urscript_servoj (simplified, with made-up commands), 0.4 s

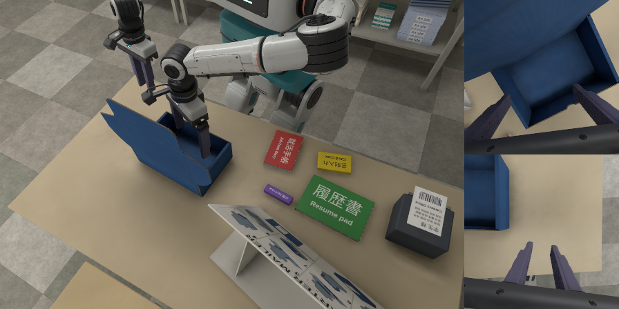R joints 106 43 -105 116 -87 79 -113, 426 -166 125, 10 0 -99, 7 -100 1, 36. L joints 112 27 -115 99 -76 72 -124, 475 110 125, 7 0 -100, -17 -99 -1, 124. Torso joints 341. Base. Camera 748 582 823, -37 -42 -83, -69 73 -6
right: servoj([1.8468, 0.7536, -1.8411, 2.0223, -1.5202, 1.3796, -1.9681])
right: rq_move(183)
left: servoj([1.9484, 0.4671, -2.0050, 1.7227, -1.3315, 1.2487, -2.1564])
left: rq_move(7)
set_torso([0.341])
set_base([0.000, 0.000, 0.0000])

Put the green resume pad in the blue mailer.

right: servoj([1.8461, 0.7489, -1.8403, 2.0194, -1.5197, 1.3801, -1.9664])
left: servoj([1.9488, 0.4712, -2.0057, 1.7258, -1.3324, 1.2481, -2.1572])
set_base([0.004, 0.000, 0.1305])
